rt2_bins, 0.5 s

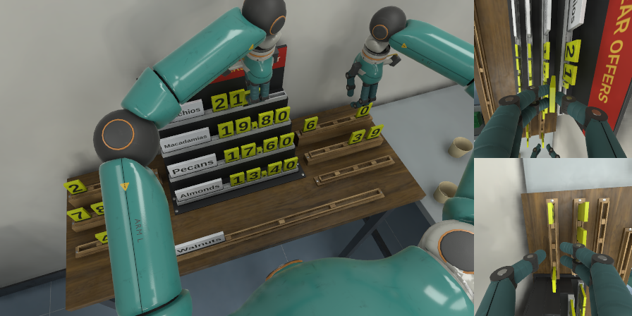R 556 -362 165, 6 -1 -100, -100 1 -6, 21, tips 0 -20 146, 12 19 147, -12 18 146. L 554 -53 290, 24 0 -97, 97 -2 24, 3, tips 0 10 145, 12 -11 146, -12 -10 146. Base. Camera 56 124 803, 54 -14 -83, -31 -95 -4

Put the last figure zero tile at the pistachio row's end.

0 134 85 104 129 141 128 213 128 128 128 128 128 128 128 128 128 148 98 113 128 123 128 255 128 128 128 128 128 128 128 128 128 128 128 128
